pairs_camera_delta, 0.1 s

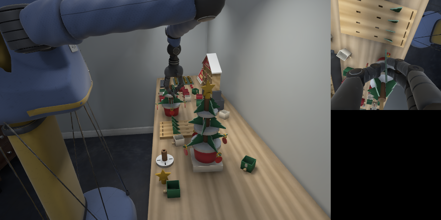R 51 -116 1153, 2 82 57, -98 13 -16, 0, tips 0 -11 176, 15 9 178, -15 11 177. Base. Camera 611, -6 -90 -43

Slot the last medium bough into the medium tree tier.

position x=-23 y=-24 z=+7 rotation rx=+1.1 ry=+16.0 rz=+8.2 thumb thumb_x=+0 thumb_y=+18 thumb_z=-9 index index_x=+0 index_y=-15 index_z=-7 middle middle_x=+0 middle_y=-15 middle_z=-7 | base forward=+0 left=+0 turn_left=+0.0
